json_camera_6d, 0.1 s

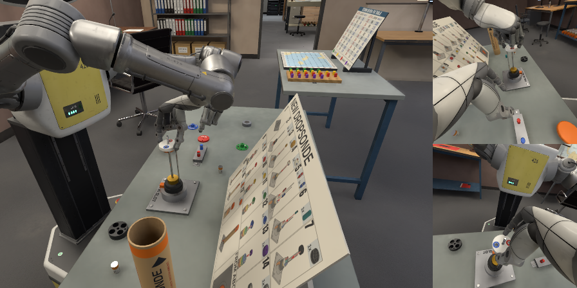R -137 -8 721, -22 94 24, -77 -32 55, 31, tips 13 16 134, 17 78 136, 7 49 68, -11 47 60. L -50 -69 896, -40 78 48, -1 -52 85, 27, tips 14 -21 134, 16 -81 135, 7 -47 80, -11 -44 71. Base. Camera 566, -1 -86 -52
{"right": {"position": [-0.137, -0.008, 0.721], "rotation": [-0.597, 0.067, -0.799, -0.772, -0.321, 0.549], "gripper": 0.031, "thumb": [0.013, 0.016, 0.134], "index": [0.017, 0.078, 0.136], "middle": [0.007, 0.049, 0.068], "ring": [-0.011, 0.047, 0.060]}, "left": {"position": [-0.050, -0.069, 0.896], "rotation": [-0.916, -0.337, -0.219, -0.011, -0.524, 0.852], "gripper": 0.027, "thumb": [0.014, -0.021, 0.134], "index": [0.016, -0.081, 0.135], "middle": [0.007, -0.047, 0.080], "ring": [-0.011, -0.044, 0.071]}, "base": [0.000, 0.000, 0.000]}

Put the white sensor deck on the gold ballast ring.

{"right": {"position": [-0.137, -0.008, 0.721], "rotation": [-0.597, 0.068, -0.799, -0.772, -0.321, 0.549], "gripper": 0.016, "thumb": [0.013, 0.029, 0.133], "index": [0.017, 0.066, 0.133], "middle": [0.007, 0.049, 0.068], "ring": [-0.011, 0.046, 0.060]}, "left": {"position": [-0.050, -0.068, 0.896], "rotation": [-0.916, -0.336, -0.219, -0.011, -0.525, 0.851], "gripper": 0.027, "thumb": [0.014, -0.020, 0.134], "index": [0.016, -0.081, 0.135], "middle": [0.006, -0.047, 0.079], "ring": [-0.011, -0.044, 0.071]}, "base": [0.000, 0.000, 0.000]}
